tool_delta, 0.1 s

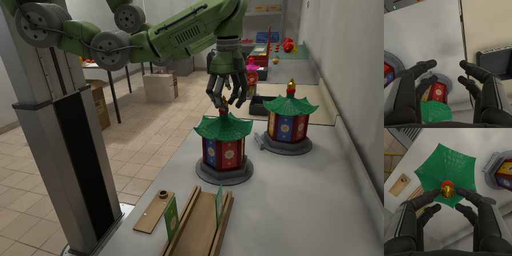R 88 245 660, 0 100 0, 87 0 49, 31, tips 18 -23 147, 18 24 147, -18 22 147, -18 -23 147. L 170 292 1004, 6 100 -4, 56 0 83, 44, tips 18 30 147, 18 -30 146, -18 -30 147, -18 30 147. Base. Camera 473, -3 43 90, 100 6 0

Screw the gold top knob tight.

R502508500500500446499t500500500i500500500m500500500r500500499 L500500500500500500501i500500500m500500499r500500500 B500500500
